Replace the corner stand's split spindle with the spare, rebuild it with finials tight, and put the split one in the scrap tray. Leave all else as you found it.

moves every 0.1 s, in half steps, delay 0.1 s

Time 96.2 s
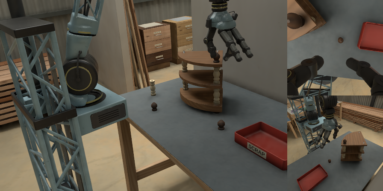C522 R569588556501600500549500413044t500465676i530624657m500532678r470624657e472464523

R509494592500570500500
R510498594500570502500
R507500590500566502500
R507500572500554500500
R505502550500538500500
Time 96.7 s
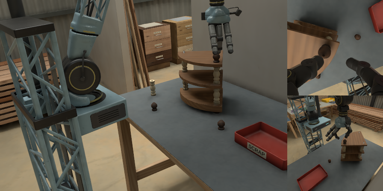C522 R571587579500600500491500400044t500465676i530624657m500532678r470624657e477467533

R502500524
R501500506
hold
hold
R500514500502500500500
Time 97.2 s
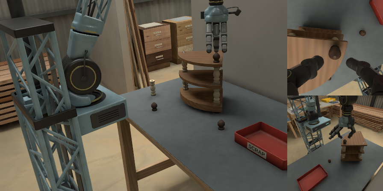C522 R571586583500600500479500402044t500465676i530624657m500532678r470624657e478469536

R500530500t500502500m500498500
R500542498m500496499
R500544498500500498500t500508498i500497502m500488497r500495504
R498540498t500501500i500500499m500498500r500501500
R498530500i500501499m500502501
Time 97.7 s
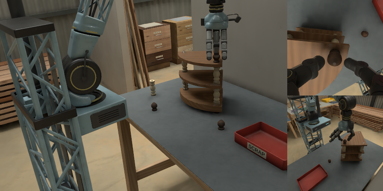C522 R571595583501600501479501402033t500469675i530622659m500526676r470622659e481470537

R500516500t500498501
hold
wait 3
Rt500504500m500497500
R500500502t500505500m500495500
Rt500505500
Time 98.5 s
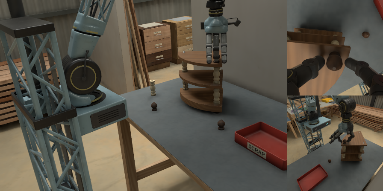C522 R571598583501600501479501402039t500468676i530625657m500529678r470625657e482470538

Rt500505500m500495500
Rt500505500m500495500
R500500498500498502500t500504499m500494498r500499501
R500500498500488502500t500512496i500495504m500482493r500494505
R500500500500476500500t500520492i500493506m500470487r500493506
R500500500500460498500t500523491i500493506m500467485r500493506e507500485
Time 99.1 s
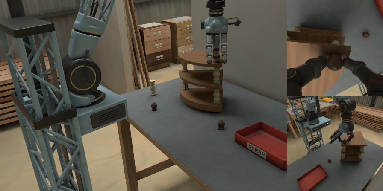C522 R571598583500600501480501402028t500473676i530625657m500524678r470625657e483471538

R500500500500446500500t500523491i500492506m500467485r500492506
R500498498500428500500i500492506r500492506
R500498500500412500500i500492506r500492506
R500498500500404500500i500492505r500492505
R500498500500404500500i500492505r500492505
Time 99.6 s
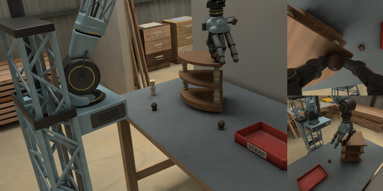C522 R572598583500600500526500403025t500475676i530613666m500523677r470613666e485471534

R500498500500404500500i500492505r500493504
R500498500502404500500i500492504r500493504
R500498500502402500500e513504473
R500498500500402500500i500496502r500495502
R500498500500404500500i500496502r500496502
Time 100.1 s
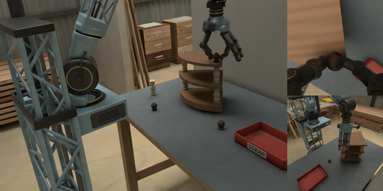C522 R572598583500600500589500455025t500475676i530601674m500523677r470602673e487471529

R500498500500404500500
R498498500500404500500i500497501r500496501
R498498500500404500500e517506470
R498498500500404502500
R498498500500404502500
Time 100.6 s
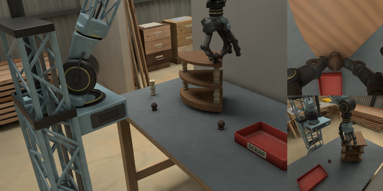C522 R572598583501600500589499545025t500475675i530595676m500523677r470595676e491473523

R498498500500404500500
R498498500500402500500
R498498500500402500500
R500498500500400500500e523514466
R500498500500400500500
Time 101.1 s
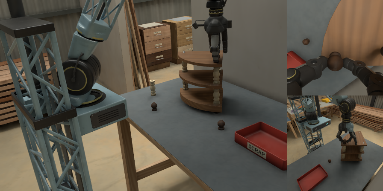C522 R572598583501600500525500597025t500475676i530595676m500523677r470594676e495475516

R500498500500398500500
R498498500500398500500
R498498500500400500500
R498498500500400500500e532524459
R500498500500400500500
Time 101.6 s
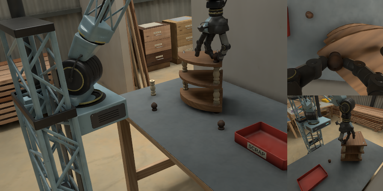C522 R572598583501600500441500581025t500475675i530595676m500523677r470594676e500479507

R500498500500398500500
R500498500500398500500
R500498500500400500500
R500498500500400500500e536540456
R500498500500400500500
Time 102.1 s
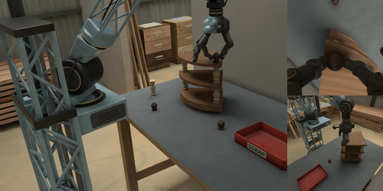C522 R571598583501600500400501506025t500475675i530595676m500523677r470594676e508486496

R500498500500398500500
R500498500500398500500
R500498500500420500500t500511496m500482494
R500498500500458500500t500501500m500499500
Rt500499500m500501500
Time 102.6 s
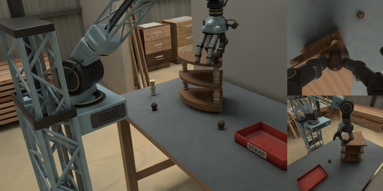C522 R571598583500600500429500429025t500475675i530595676m500523678r470594676e517496487

hold
R500500500500522500500t500499500
R500500500500560500500i500502499m500500499r500502499
R498500500500590500500t500495500i500505497m500504500r500506498e469462531
R498500500500600500500t500493500i500516491m500507500r500517491
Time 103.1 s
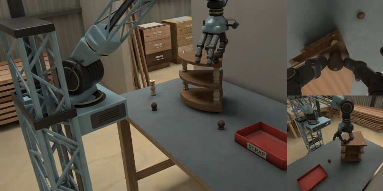C522 R572598583500600500421500438030t500472676i530595676m500526678r470595676e516494488

R500500500500602500500t500494500i500520488m500506500r500520489
R500498500500602500500i500519488m500503500r500519488
R500498502500604500500t500499500i500514490r500514490e466464542
R500500500500604500500i500509493r500509493
R502500498500602500500
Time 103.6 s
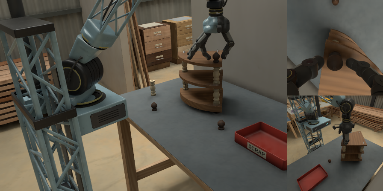C522 R571598583500600500403500522042t500466676i530619662m500532678r470619662e507484498

R500500500498600500500i500503497r500503497
R498498500498600500500e474478539
R500500502500600500500r500503497
R500500500500600500500
R500498500500600500500
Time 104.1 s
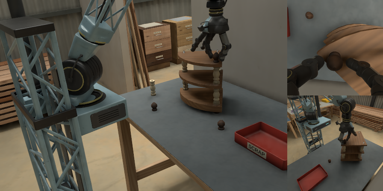C522 R572598584500600500456500590042t500466676i530624657m500532678r470622660e500478509

R500498500500600500500
R500498500500600500500e479488530
R500500498498600500500
R500500500498598500500
R500500500500596500500
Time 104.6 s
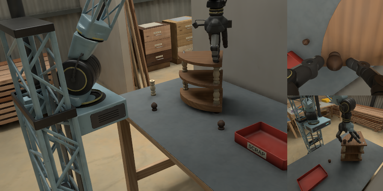C522 R572598583500600500541500591042t500466676i530624657m500532678r470622660e494475517

R500500500500596498500e484492522
R500500500500596498500
R500500500500596500500
R500500500500596500500
R500500498500596500500
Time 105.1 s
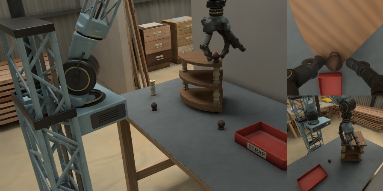C522 R572598584500600500596500529042t500466676i530624657m500532678r470622660e490473524

R498500500500596500500
R498498500500596500500
R500500500500596500500e490496519
R500500500500596500500
R500500500498596500500t500501500r500503497
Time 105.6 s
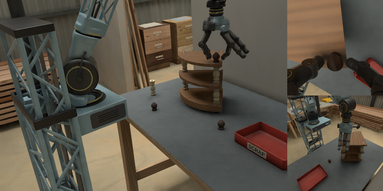C522 R571598583500600501589500455042t500466676i530624657m500532678r470622660e487471530

R500500500498596500500t500504499i500498502m500495499r500502498
R500500500500586498500t500501500i500501500m500499500r500503497
R500500500500554498500t500504499i500500501m500496499r500503497
R500498500t500499500i500501500m500501501r500505496
hold
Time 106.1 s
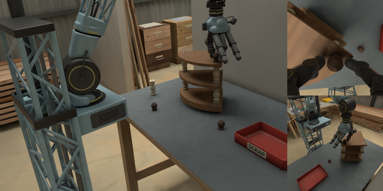C522 R572598583501600501528500404038t500468676i530625657m500529677r470621660e484471535

R500500498500500500500r500504497
Rt500499500r500501499
R500500500m500499500
R500500500t500503500m500496500
R498498498t500507500m500495500
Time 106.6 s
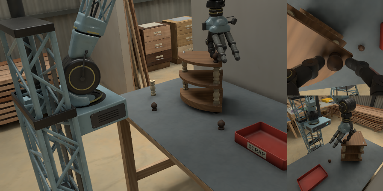C522 R572598583501600500527500404040t500468676i530624657m500530678r470624658e484471535

Rt500509500m500495500
Rt500504500m500495500
Rt500499500m500495500
Rt500503499i500499501m500494498r500501499
R500500500500476502500t500509497i500493506m500487495r500498502e509502489
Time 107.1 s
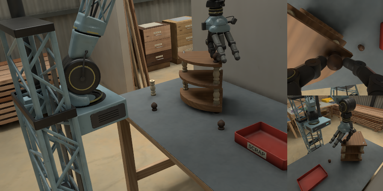C522 R571597583501600500527500404029t500472676i530625657m500525679r470623659e483470535

R500500500500440502500t500515495m500481492r500494505
R502500500500412500500i500492506r500491507
R500500500502404500500t500514496i500492506m500481493r500491507
R500500500500404500500i500492506r500494504
R500498500500404500500t500513496i500492505m500480493r500497502
